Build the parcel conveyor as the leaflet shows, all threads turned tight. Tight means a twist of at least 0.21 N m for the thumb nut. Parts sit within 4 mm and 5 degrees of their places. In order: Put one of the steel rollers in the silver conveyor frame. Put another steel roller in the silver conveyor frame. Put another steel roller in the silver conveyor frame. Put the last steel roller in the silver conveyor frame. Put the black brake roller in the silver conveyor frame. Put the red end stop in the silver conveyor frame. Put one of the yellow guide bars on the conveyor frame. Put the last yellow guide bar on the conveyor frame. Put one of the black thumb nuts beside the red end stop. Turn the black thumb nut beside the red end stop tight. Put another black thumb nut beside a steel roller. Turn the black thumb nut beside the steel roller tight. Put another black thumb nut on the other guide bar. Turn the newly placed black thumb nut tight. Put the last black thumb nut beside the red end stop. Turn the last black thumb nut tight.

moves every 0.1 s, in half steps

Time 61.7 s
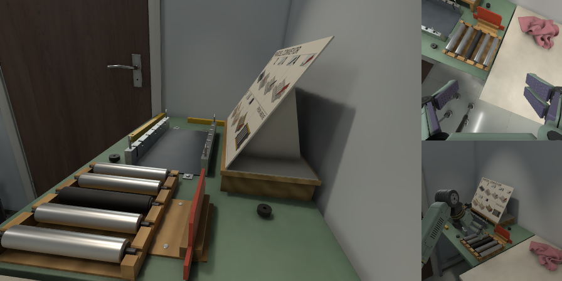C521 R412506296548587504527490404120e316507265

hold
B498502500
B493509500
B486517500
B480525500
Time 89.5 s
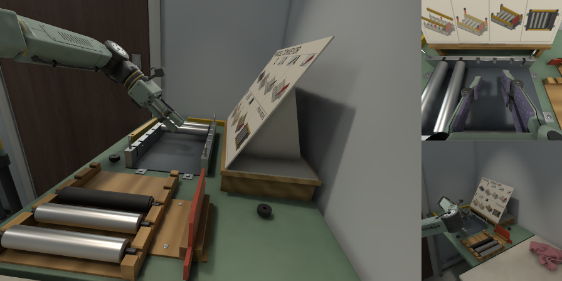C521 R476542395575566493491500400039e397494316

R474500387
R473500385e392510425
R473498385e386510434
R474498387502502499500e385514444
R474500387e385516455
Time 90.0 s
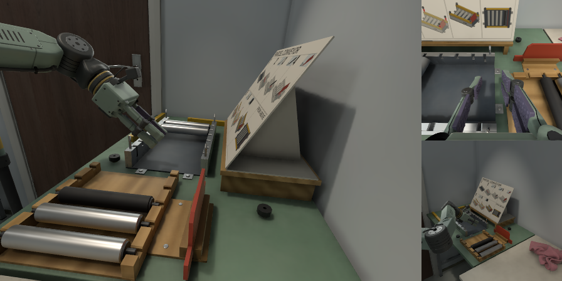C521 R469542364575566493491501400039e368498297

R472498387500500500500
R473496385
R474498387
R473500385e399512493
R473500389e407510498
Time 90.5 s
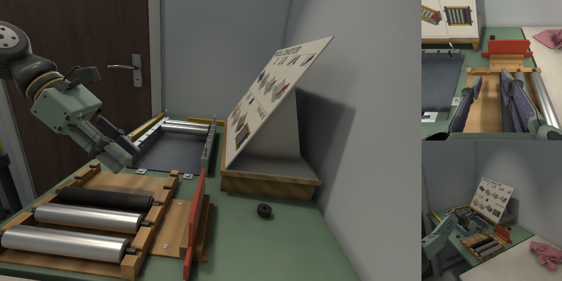C521 R461541333575566494491501400039e338503291

R477506402e429512502
R482514424
R488516451
R493514473
R497510490
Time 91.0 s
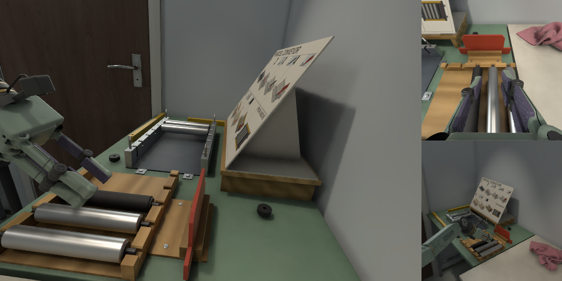C521 R457544316575566494491501400039e325506291

hold
hold
hold
hold
R503518501
R504536501
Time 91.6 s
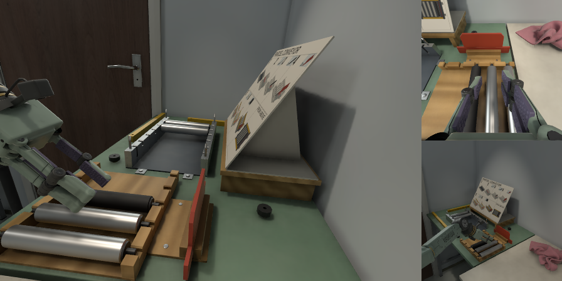C521 R457546315575566493491500400039e325507291

R502554499
R500558500
R500546500
R500524500
R500510500
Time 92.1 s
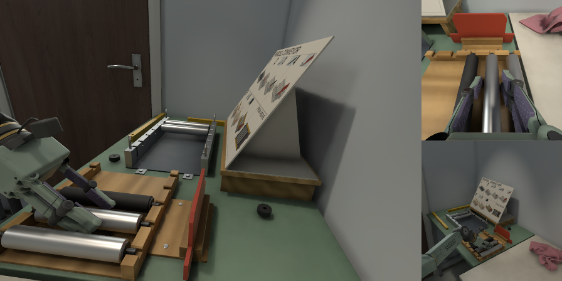C521 R457558315575566493491501400039e326515290

hold
hold
R500500500500502500479
hold
R500500500500500500500
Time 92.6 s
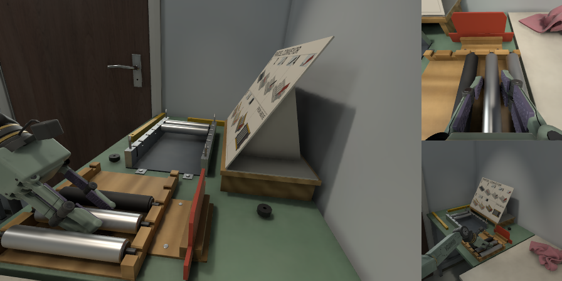C521 R457558315575566493490501401034e326516290

hold
hold
hold
hold
hold
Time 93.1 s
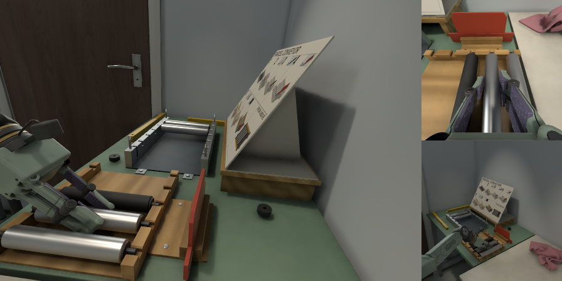C521 R457558315575566493490501400029e326516290

hold
hold
R500492500
R500480500e498480501
R499458504e503464503
R502438512501500502500
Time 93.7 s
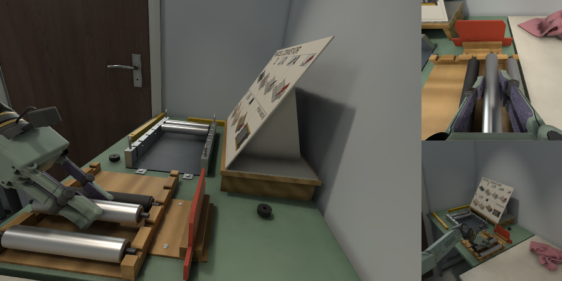C521 R457552316575566493490501401029e326512290

R507436534501500510500
R515444558502498518500
R521464586502498527500
R525480605502500533500
R529488617503500537500
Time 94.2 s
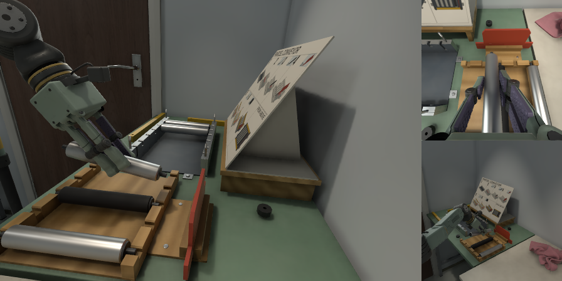C521 R462542337558582495490501400029e345494293

R530488619503500535500e643468538
R527490615503500528500e631488542
R528492619503500522500e622484553
R529498615500498506500e604504549
R529502617499498490500e587516543
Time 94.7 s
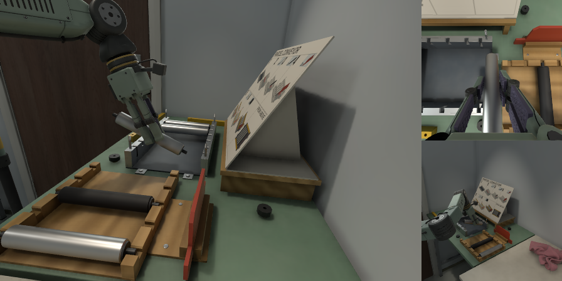C521 R470540368542591496491500400029e380489305

R531508616498500475500e572510542
R533510615497500465500
R532510618498500463500
R530510614498500463500
R527516596498498467500
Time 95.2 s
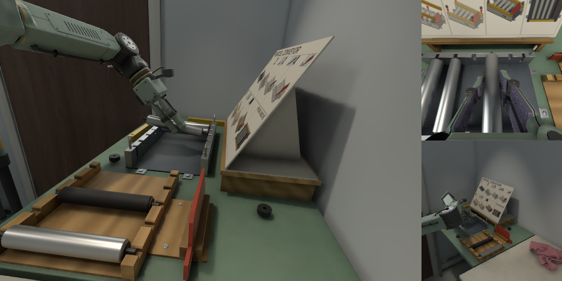C521 R479543399567574493490500401029e399489320

R521520579498498473500
R512520551499500484500
R507516527501500491500
R502508508501498496500
hold
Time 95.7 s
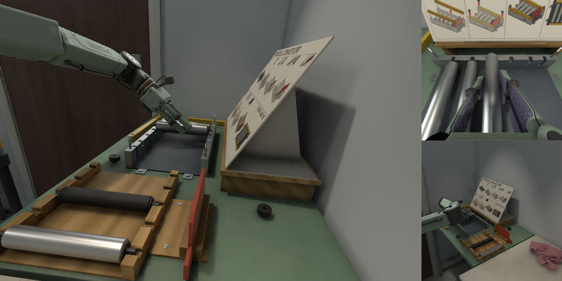C521 R482548409575565493491501400029e408492329

R499500498500500500500
hold
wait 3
R498500501
R499504503
R501510502
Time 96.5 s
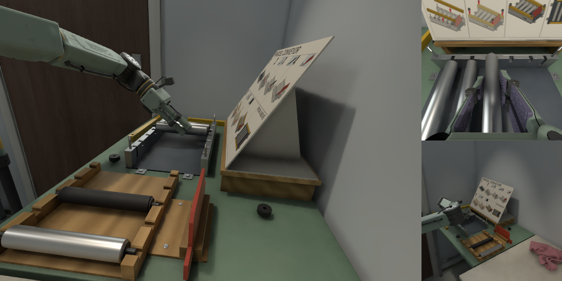C521 R482548409575566493491501400029e408492329

R500510500
R500510500
R500510500
R500510500
R497510499
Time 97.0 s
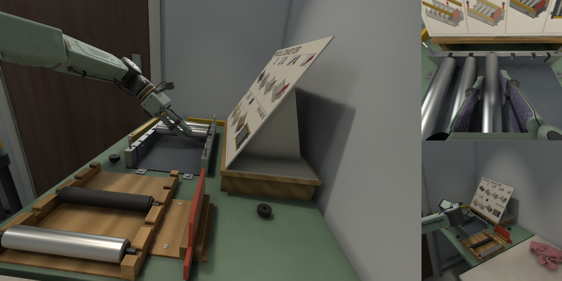C521 R482552409575566493490501400029e409494329

R497510499
R500510500
hold
R500502500
hold
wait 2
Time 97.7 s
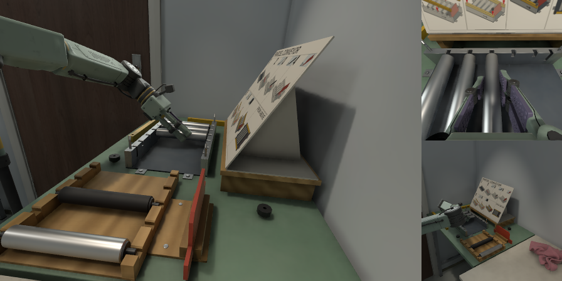C521 R482554409575566493491501400029e410495329

R500500500500500500510
hold
hold
hold
hold
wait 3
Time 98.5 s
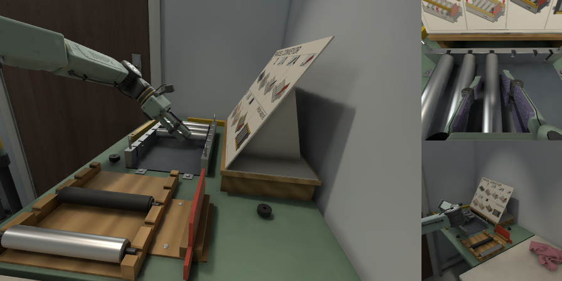C521 R482554409575566493491501400039e410495329

R500492500
R499480498
R498462488
R494452475
R487458445
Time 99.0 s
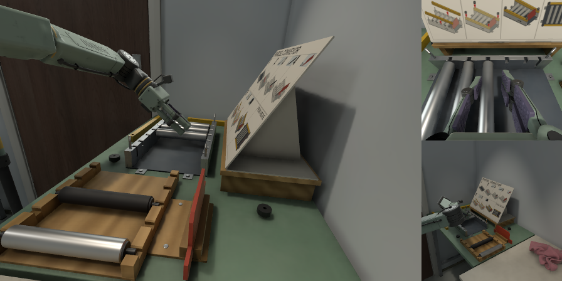C521 R481546405575566493491501400039e406492326

R480472418e441512429
R475486395e424530413
R474498387
R472502381
R471504377
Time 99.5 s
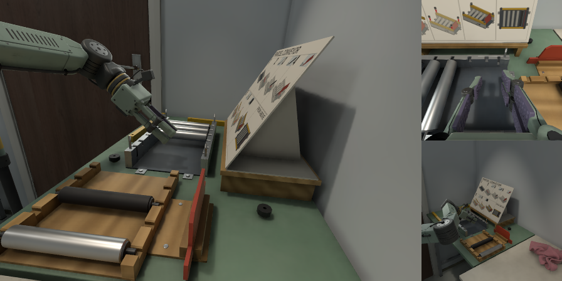C521 R474543375575565493491501400039e384496305

R470504381e384512441
R470504381e382508452
R472502379
R472502381
R472502381
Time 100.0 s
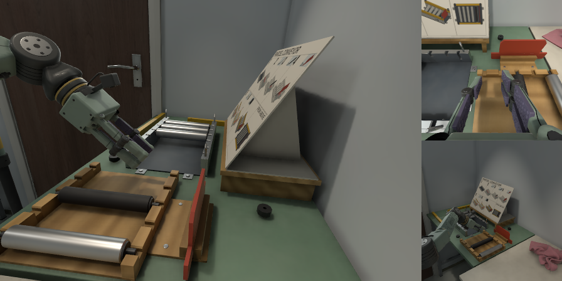C521 R465544343575566493491501400039e351501292

R472502379e392506491
R470502381
R470502381
R472502387
R475502397
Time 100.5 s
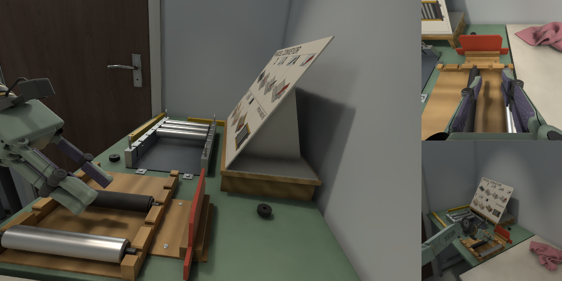C521 R457544311575566493491501400039e326504291

R483502428
R490502455
R496502480
R498500494
hold
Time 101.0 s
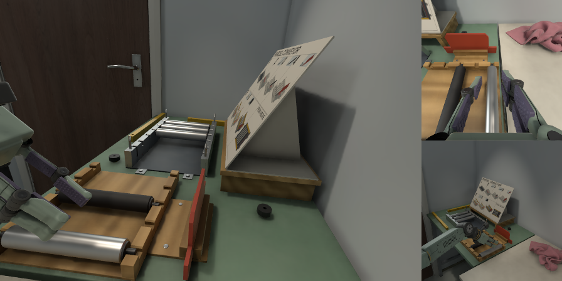C521 R455545303575566493491501400039e320505292

hold
hold
R502518499
R504538499e503514497
R504554499
R502558499
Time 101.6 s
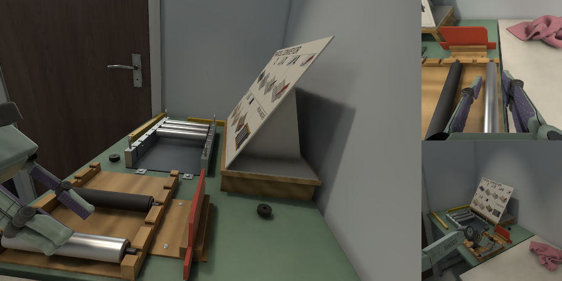C521 R456552302575566493490501400039e321508291

R500546500
R500526500
R501510502
hold
R500500500
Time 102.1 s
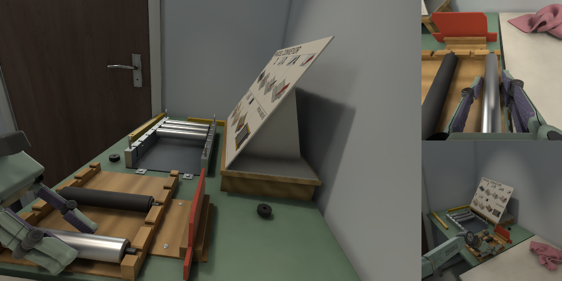C521 R456558303575566493490501400039e321513291

R499500498500502500479
hold
hold
hold
hold
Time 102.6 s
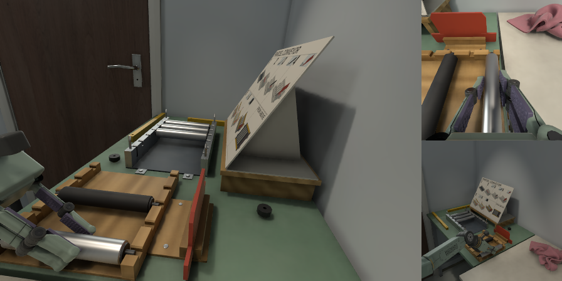C521 R456558302575566493490501401030e321513291

hold
hold
hold
hold
hold
R500492500
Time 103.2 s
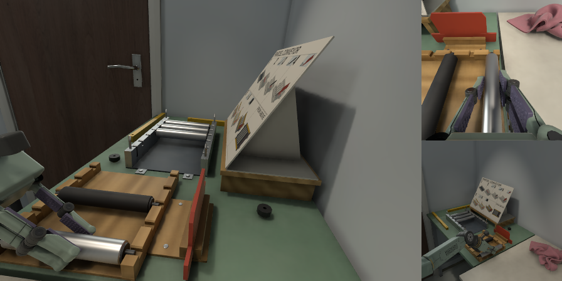C521 R456558302575566493490501401029e321513291

R501482502
R501458504
R502438512501498502500
R506436532501498510500e525438505
R514444556502500518500e552424506
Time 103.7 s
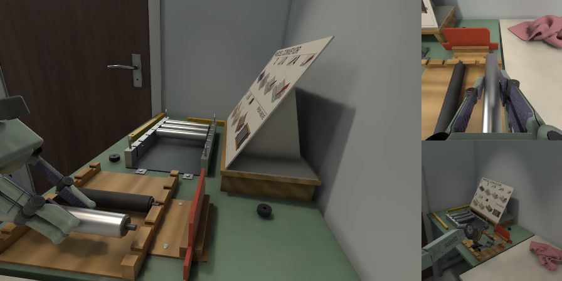C521 R457547306573568494490501400029e323504292

R521462586502500527500e583422509
R525480603502500533500
R529486615503500537500e627458516
R527490617503500537500e633478520
R529490617503498530500e632498525
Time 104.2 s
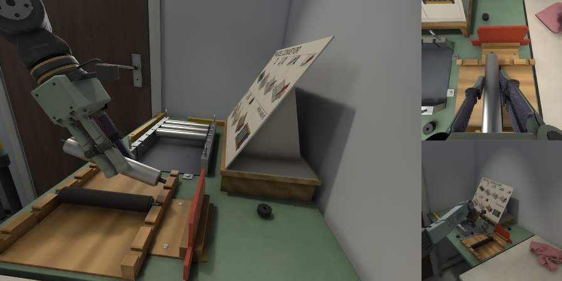C521 R463541333549587496490501401029e353489295

R528492613500498521500e617500532
R529498617500500506500
R531504616499500490500e574494533
R530506614498500475500e569524524
R532510612498500467500e564528523
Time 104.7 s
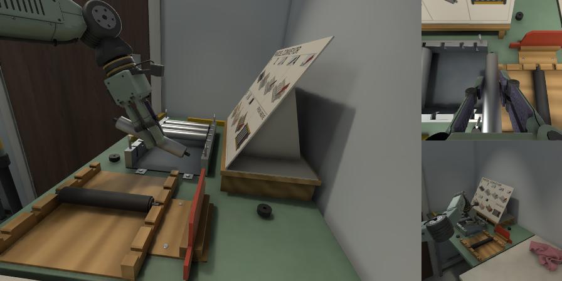C521 R472541365548587495490500401029e379490304

R532510614498500463500
R530510612498500463500
R527514596498498469500
R522522581498498473500
R514522550499500484500
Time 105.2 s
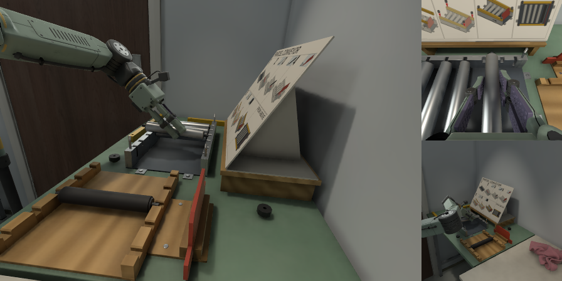C521 R480545392572569493490500401029e397493316

R506516525499500492500
R502508508501498496500
hold
hold
hold
hold
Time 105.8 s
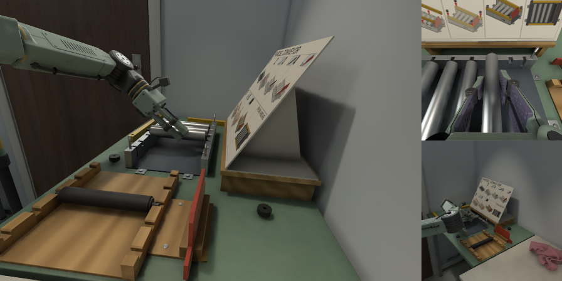C521 R481548395575566493491501400029e399494318

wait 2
R498500501
R499504503
R499508503
R499508503
R498508501
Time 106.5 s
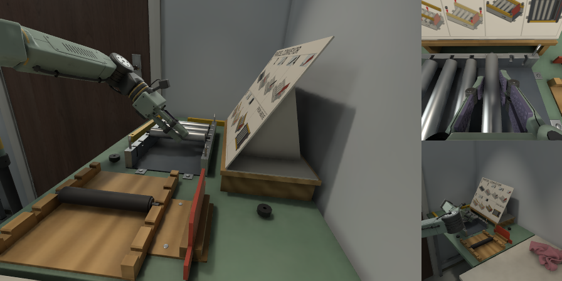C521 R481549396575566493490501400029e400495318

R498508501
R500508500
R500508500
R500508500
R500508500
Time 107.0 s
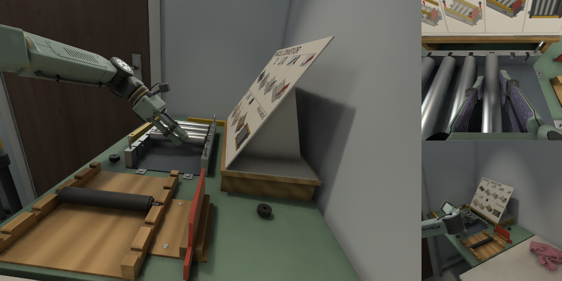C521 R481552396575566493491501400029e401497318

R500508500
R498508501
R498506501
hold
hold
hold
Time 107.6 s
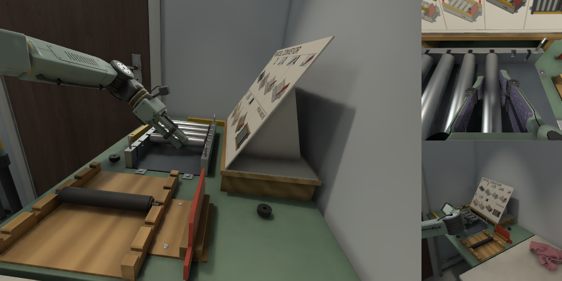C521 R481554396575566493491501400029e401498318

R500500500501500502510
hold
hold
hold
hold
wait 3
